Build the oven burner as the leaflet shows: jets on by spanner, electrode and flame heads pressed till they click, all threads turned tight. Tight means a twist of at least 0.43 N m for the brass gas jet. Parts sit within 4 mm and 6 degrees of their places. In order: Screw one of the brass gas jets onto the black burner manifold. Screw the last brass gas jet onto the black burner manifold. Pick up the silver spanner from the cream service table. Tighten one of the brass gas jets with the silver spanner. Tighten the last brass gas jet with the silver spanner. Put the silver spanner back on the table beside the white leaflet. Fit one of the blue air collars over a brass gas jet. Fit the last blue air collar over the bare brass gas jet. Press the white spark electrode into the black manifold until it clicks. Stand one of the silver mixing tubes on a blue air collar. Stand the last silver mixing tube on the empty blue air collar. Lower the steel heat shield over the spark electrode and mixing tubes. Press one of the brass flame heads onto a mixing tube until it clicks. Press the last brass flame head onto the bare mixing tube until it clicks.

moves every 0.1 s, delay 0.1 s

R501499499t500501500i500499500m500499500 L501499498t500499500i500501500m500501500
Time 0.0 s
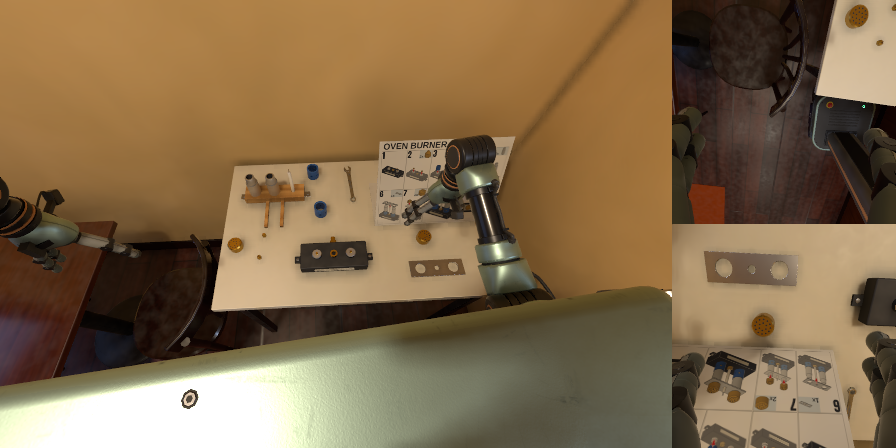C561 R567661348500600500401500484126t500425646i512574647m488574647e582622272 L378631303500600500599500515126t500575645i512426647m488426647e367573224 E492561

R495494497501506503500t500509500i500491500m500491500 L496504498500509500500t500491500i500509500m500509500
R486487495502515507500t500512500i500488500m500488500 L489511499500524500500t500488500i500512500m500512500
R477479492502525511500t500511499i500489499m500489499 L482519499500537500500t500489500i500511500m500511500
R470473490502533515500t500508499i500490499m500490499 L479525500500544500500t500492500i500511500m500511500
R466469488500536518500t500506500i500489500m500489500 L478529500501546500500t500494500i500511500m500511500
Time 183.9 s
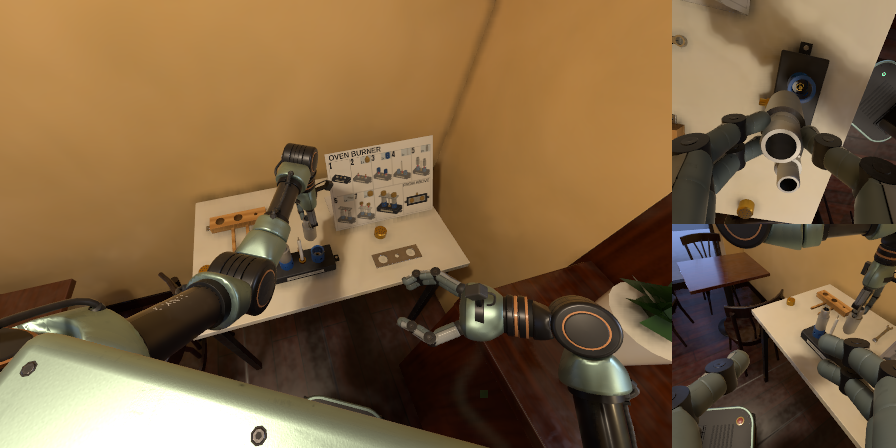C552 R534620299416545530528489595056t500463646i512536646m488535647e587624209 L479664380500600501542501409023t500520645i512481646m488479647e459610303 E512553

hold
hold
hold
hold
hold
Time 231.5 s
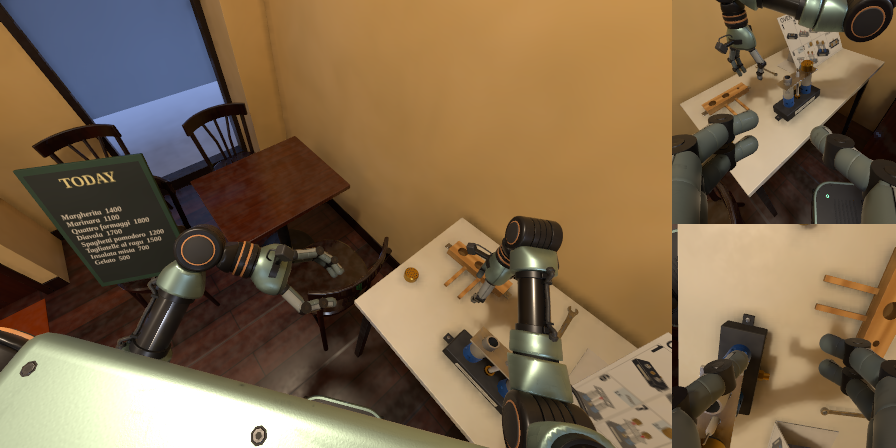C553 R594666326500600500558500582058t500462645i512537647m488537647e578625250 L499620306588546493487511402042t500530646i512471647m488471647e414625245 E512553

B520494567
B517494559
B513495546
B509496532
B505498516
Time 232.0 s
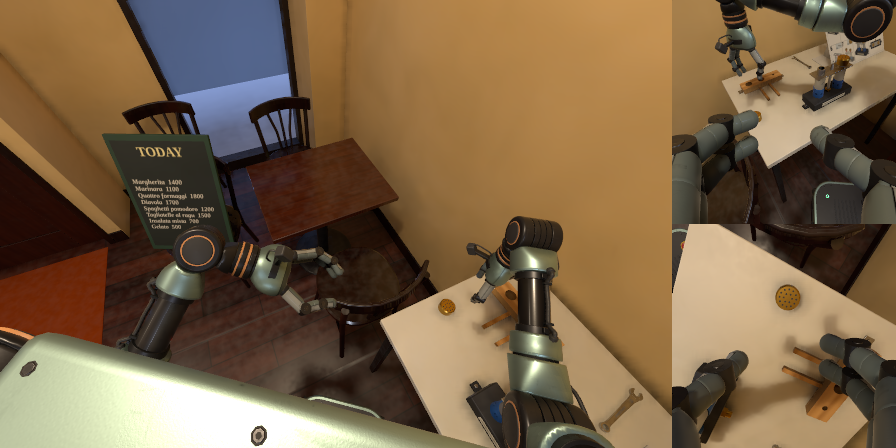C553 R594666326500600500558500582058t500462645i512537647m488537647e578625250 L499620305588546493486511402042t500530646i512471647m488471647e414625244 E512553

hold
hold
hold
hold
hold
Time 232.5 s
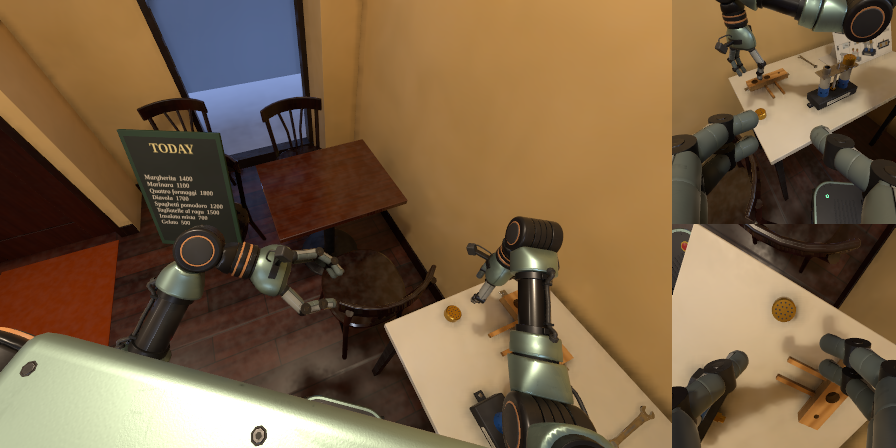C553 R594666326500600500558500582058t500462645i512537647m488537647e578625251 L499620306588546493486511402042t500530646i512471647m488471647e414625245 E512553

hold
hold
hold
hold
E486500
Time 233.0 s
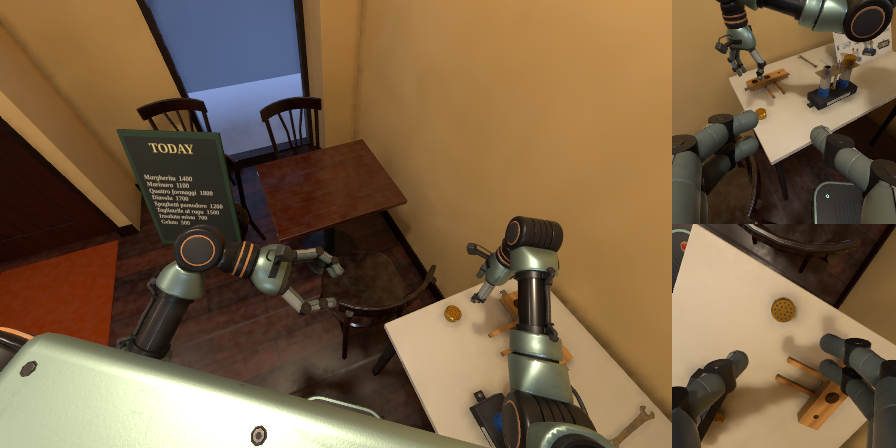C553 R594666326500600500558500582058t500462645i512537647m488537647e578625250 L499620306588546493486511402042t500530646i512471647m488471647e414625244 E512553

E459500
E426500
E402500
E397500
E415500
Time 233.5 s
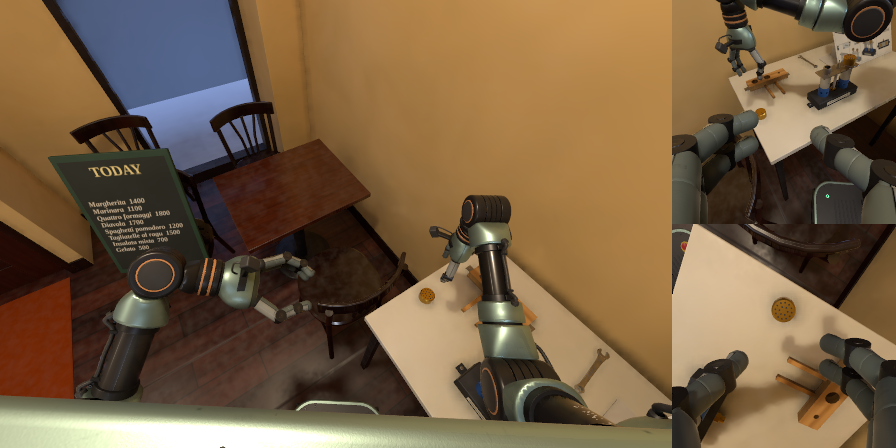C553 R564666349500600500532500595058t500462645i512537647m488537647e570625271 L478620302587546519515511402042t500530646i512471647m488471647e415625219 E496553

E447500
hold
hold
hold
hold
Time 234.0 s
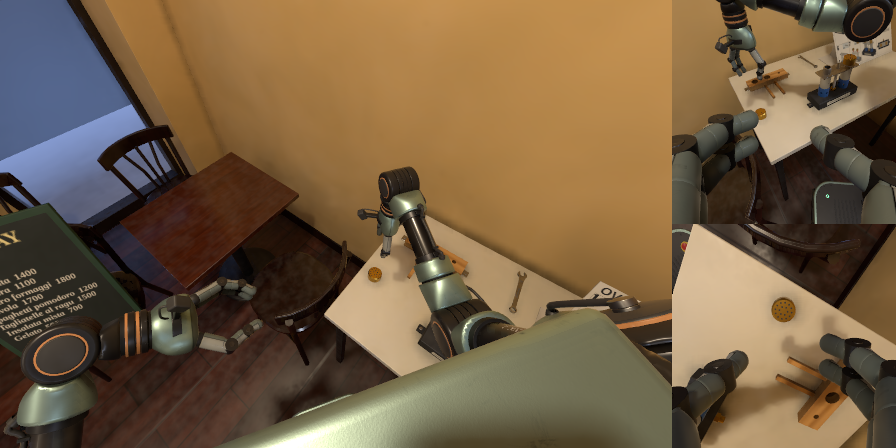C553 R535666360500600500509500600058t500462645i512537647m488537647e559625286 L463620294580546539538511408042t500530646i512471647m488471647e421625199 E482553

hold
hold
R501510499
R501523499
R501537498
R502543498
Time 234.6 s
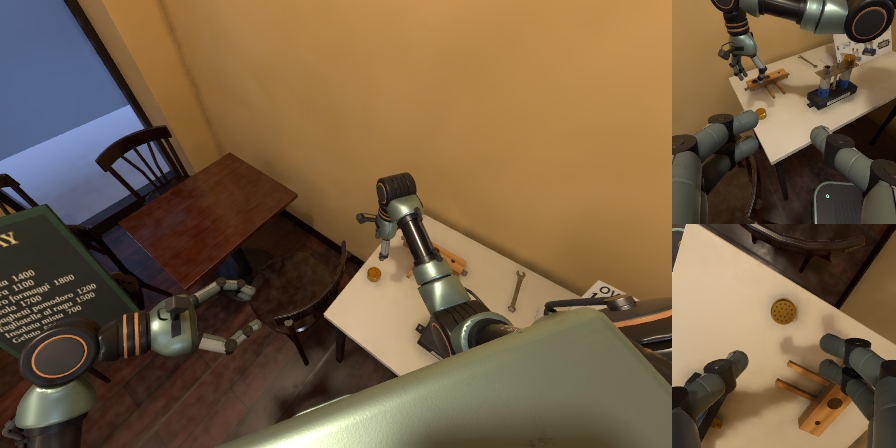C553 R535672360500600500508500600058t500462645i512537647m488537647e559625286 L462620294580546539538511408042t500530646i512471647m488471647e421625199 E482553

R502551498
R502551499
R501546499501501500500
R501538499
R501530498
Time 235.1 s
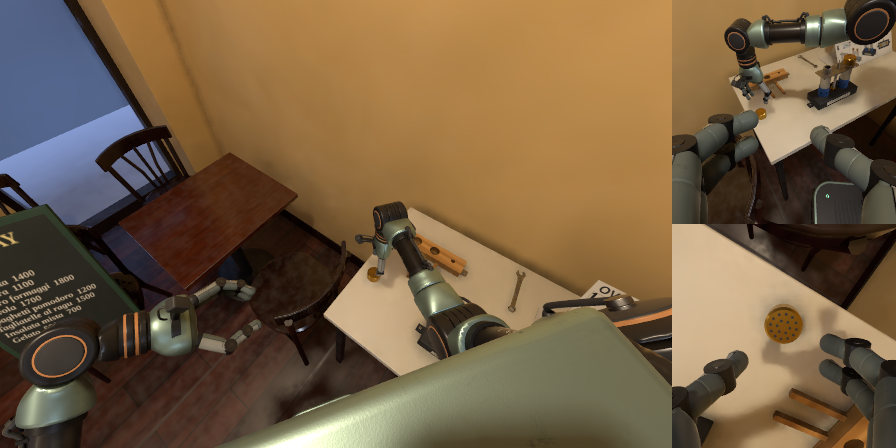C553 R535697360500600500509500600058t500462645i512537647m488537647e557625285 L462620294580546539538511408042t500530646i512471647m488471647e421625199 E482553

R501520499
R501509499
hold
R500499499
hold
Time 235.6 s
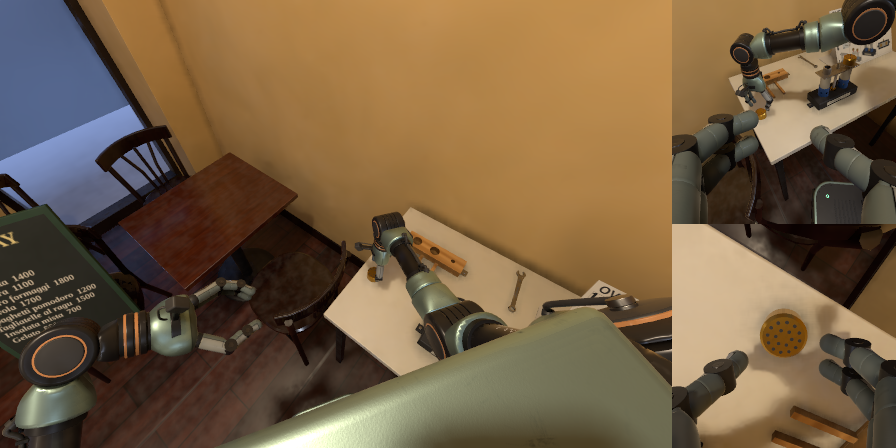C553 R535704360500600500509500600058t500462645i512537647m488537647e556625286 L462620294580546539538511408042t500530646i512471647m488471647e421625199 E482553

R500501499500501500500
R498509499500509501500
R495517500500515501500
R495520500500513500500
R497519499
R500514499
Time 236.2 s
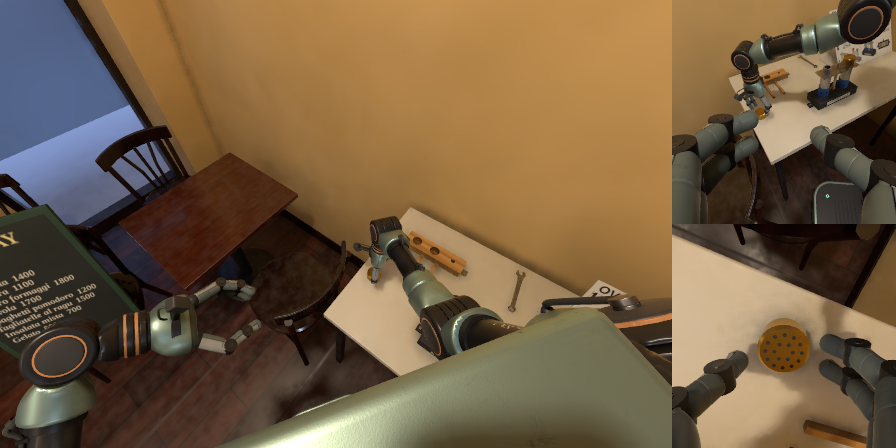C553 R534711360500600500525500597058t500462645i512537647m488537647e553624289 L462620294580546539538511408042t500530646i512471647m488471647e421625199 E482553

R501510498
R501504499
hold
hold
hold
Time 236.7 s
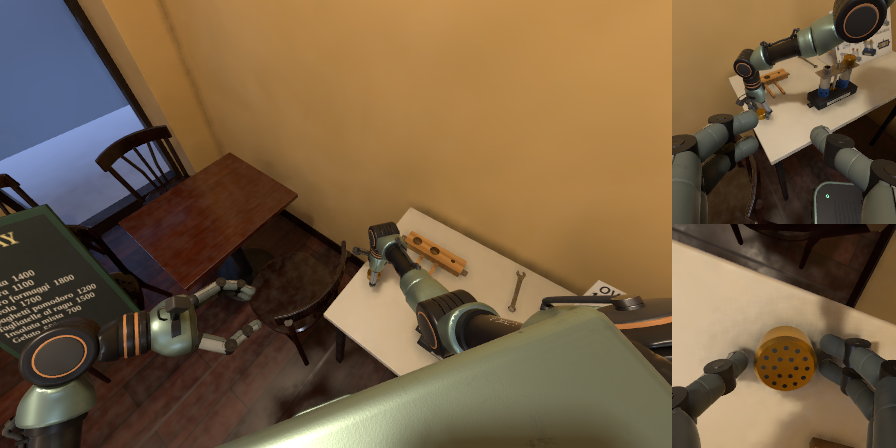C553 R534715360500600500525500597058t500462645i512537647m488537647e552623290 L462620294580546539538511408042t500530646i512471647m488471647e421625199 E482553

Rt500505500i500495500m500495500
hold
Rt500505500i500495500m500495500
Rt500505500i500495500m500495500
Rt500505500i500495500m500495500
Rt500505500i500495500m500495500
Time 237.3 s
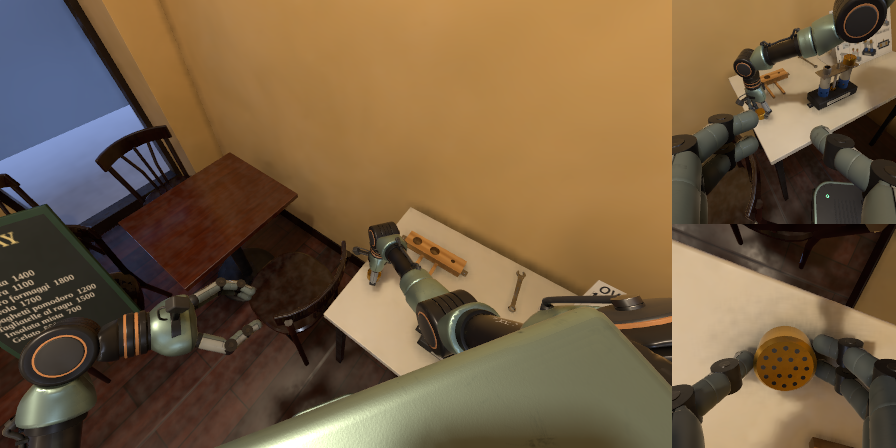C553 R534715360500600500525500597045t500468645i512530647m488530647e553623290 L462620294580546539538511408042t500530646i512471647m488471647e421625199 E482553

Rt500499500i500499500m500495500
Rt500505499i500496499m500496499
Rt500517496i500487497m500488497
Rt500528490i500480494m500481494
R500493499t500529488i500478493m500479493
R500483499t500529488i500476492m500477492
R500472500
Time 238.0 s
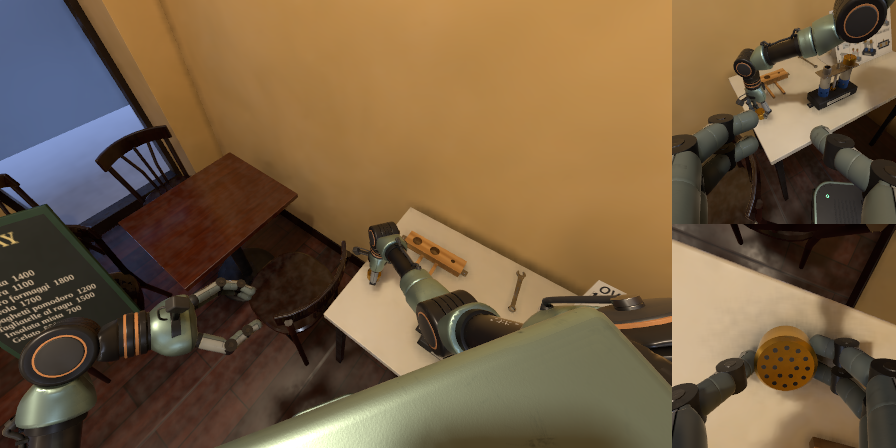C553 R534714360500600500525500597039t500472645i512528646m488527646e553623290 L462620294580546539538511408042t500530646i512471647m488471647e421625199 E482553

R501462499t500528489
R501453500
R501445499
R500440500
R500439500
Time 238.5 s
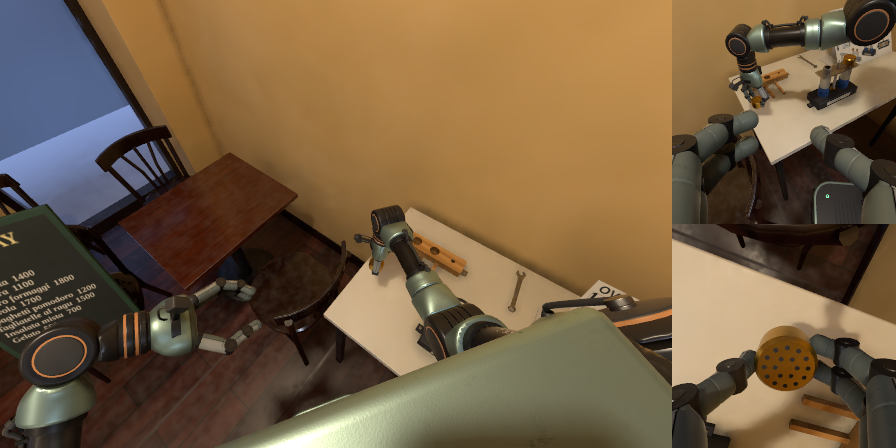C553 R534695360500600501525500597038t500472645i512528646m488527646e556626284 L462620294580546539538511408042t500530646i512471647m488471647e421625199 E482553

R501440500
R501440500
R500449500499506500500
R500465501499517500500
R500481502499525500500
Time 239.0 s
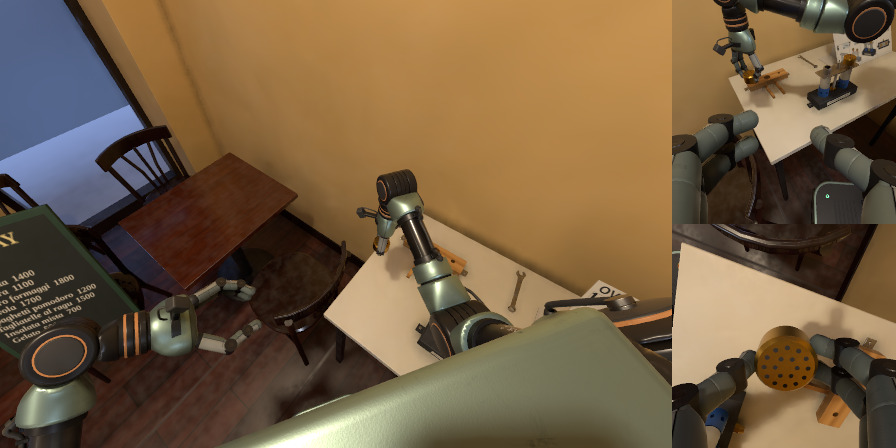C553 R534665360500600500528500596038t500472645i512528646m488527646e558625286 L462620294580546539538511408042t500530646i512471647m488471647e421625199 E482553

R500492503500528500500
R500497501500522500500
R500499500500511500500
hold
hold
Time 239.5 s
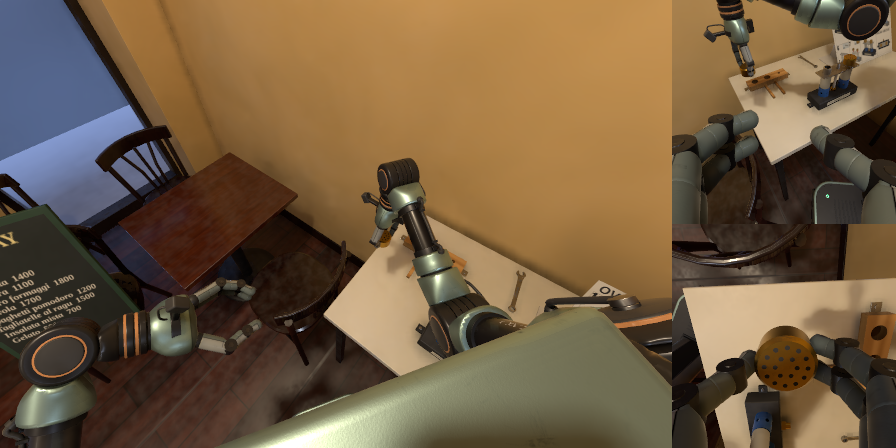C553 R534661361500600500560500580038t500472645i512528646m488527646e558624289 L462620294580546539538511408042t500530646i512471647m488471647e421625198 E482553

hold
B499501497
B496504487
B491508473
B486512458
B482516446
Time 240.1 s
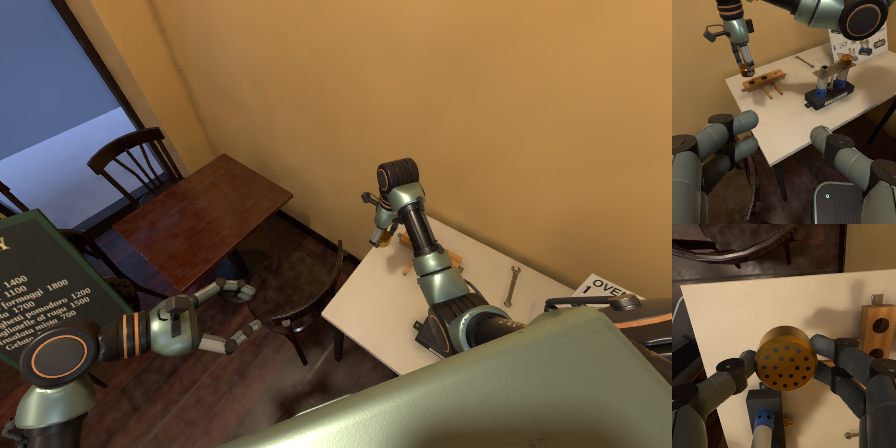C553 R534661361500600499560501580038t500472645i512528646m488527646e559624285 L462620294580546539538511408042t500530646i512471647m488471647e420624197 E482553

R501497496 B479519435
B477522428
B475523422
B475524421
B475523422
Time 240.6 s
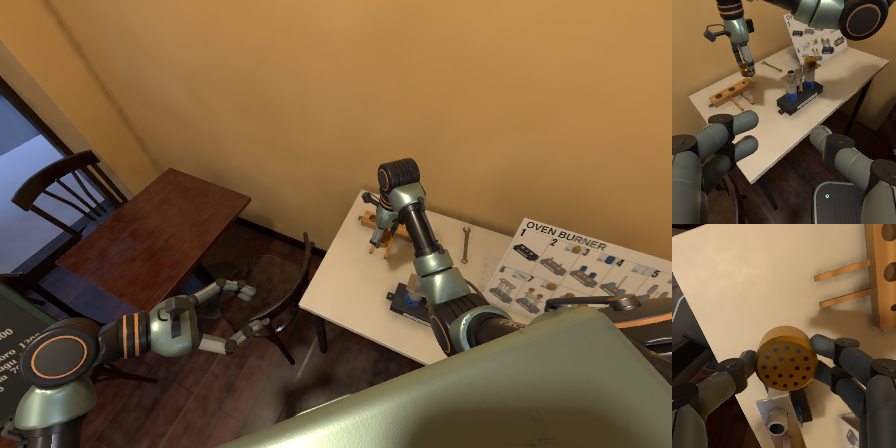C553 R534661361500600500560500580038t500472645i512528646m488527646e558624289 L462620294580546539538511408042t500530646i512471647m488471647e420625199 E482553

B477522427
B480519436
B482516444
B486512456
B490508470
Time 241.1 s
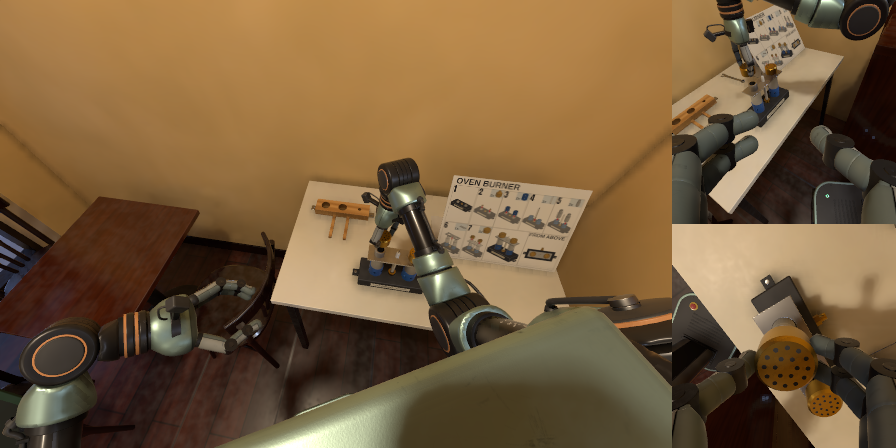C553 R534661362500600500560500580038t500472645i512528646m488527646e558624290 L462620294580546539538511408042t500530646i512471647m488471647e421625200 E482553

B496504486
hold
hold
hold
hold
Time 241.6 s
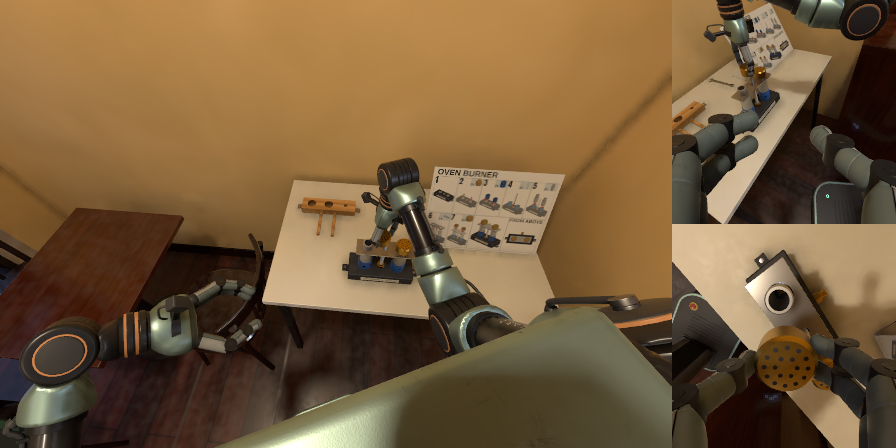C553 R534661362500600500560500580038t500472645i512528646m488527646e558624289 L462620294580546539538511408042t500530646i512471647m488471647e421625199 E482553

hold
hold
hold
hold
hold
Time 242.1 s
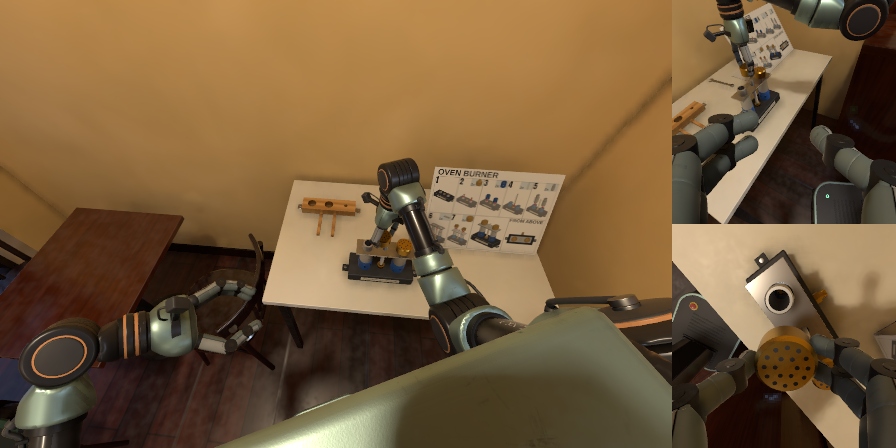C553 R534661361500600500560500580038t500472645i512528646m488527646e558624289 L462620294580546539538511408042t500530646i512471647m488471647e421625199 E482553

hold
R499508498
R497516498
R498514498
hold
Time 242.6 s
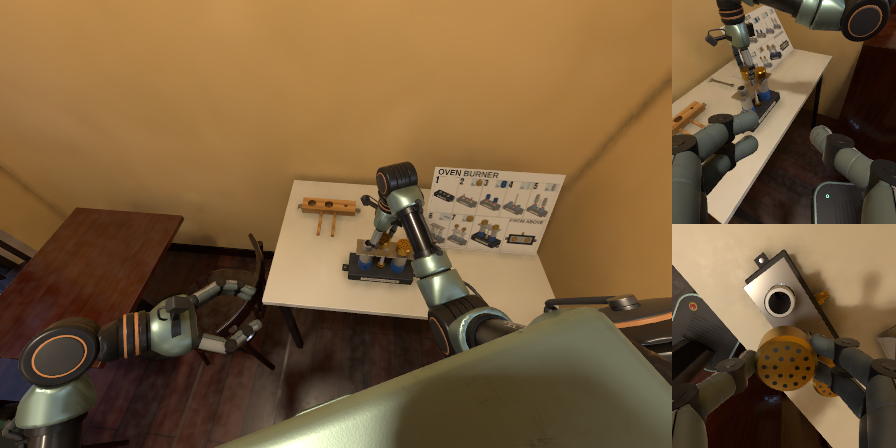C553 R533664361500600500560500580038t500472645i512528646m488527646e558624288 L462620294580546539538511408042t500530646i512471647m488471647e421625199 E482553

hold
hold
R490499505
R481500511501500500500
R478504512
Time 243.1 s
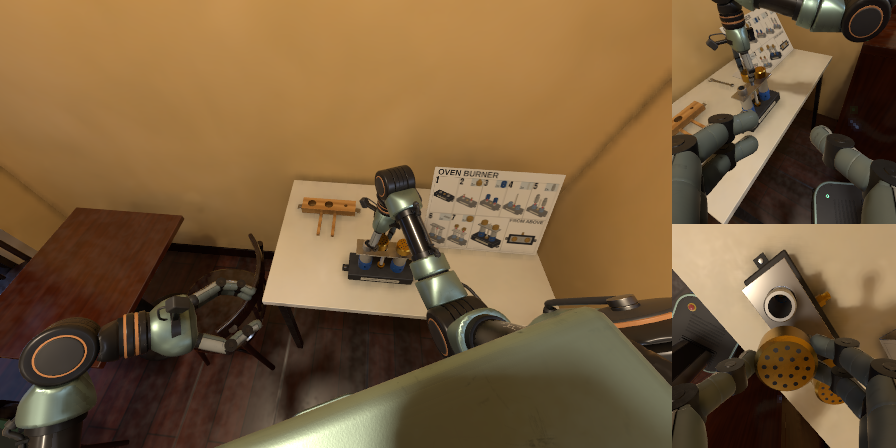C553 R532666362500600500560500580038t500472645i512528646m488527646e556624288 L462620294580546539538511408042t500530646i512471647m488471647e421625199 E482553

R486509508
R493509504501501500500
R499507500
R501506499
R501507499
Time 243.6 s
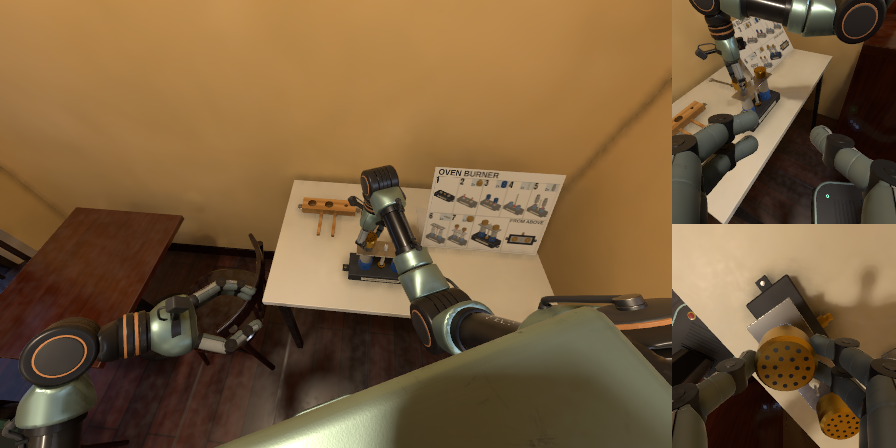C553 R526670366500600501561499579038t500472645i512528646m488527646e550623290 L463620294580546539538511408042t500530646i512471647m488471647e421625198 E482553

R500509499
R500510499
R500506499
hold
hold
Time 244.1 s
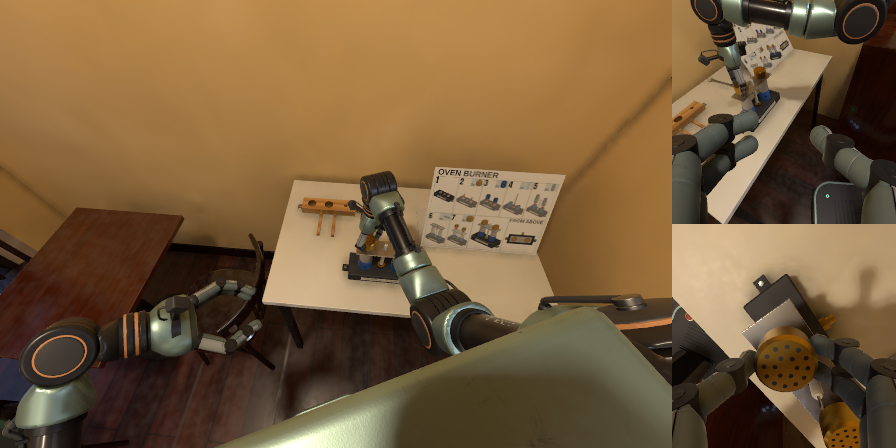C553 R525674367500600501561499579038t500472645i512528646m488527646e550623290 L462620294580546539538511408042t500530646i512471647m488471647e421625199 E482553

hold
R501505499
R501508499
R501510499
R501513499
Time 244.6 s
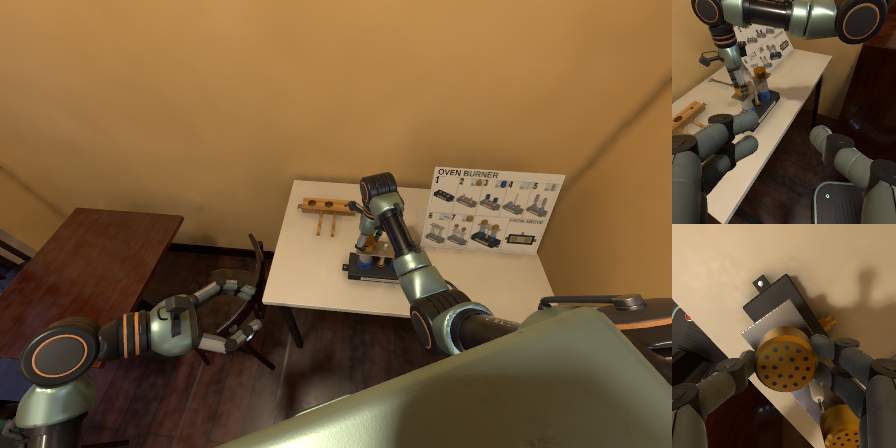C553 R525675367500600501561499579038t500472645i512528646m488527646e550623291 L462620294580546539538511408042t500530646i512471647m488471647e421625199 E482553

hold
hold
R501505499
R501502498
R501499498
